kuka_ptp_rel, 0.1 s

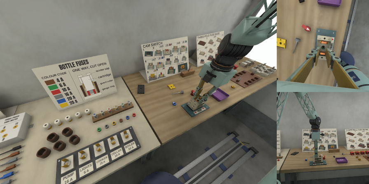R joints -2 19 127 0 34 45, 588 17 96, 0 0 -100, -70 -72 0, 26. Torso joints 22. Base. Camera 55 238 602, 65 24 -72, 35 -94 0

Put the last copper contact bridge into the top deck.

PTP_REL {A1 -0.06, A2 -0.01, A3 0.02, A4 -0.20, A5 -0.05, A6 0.22}
GRIP(37.1)
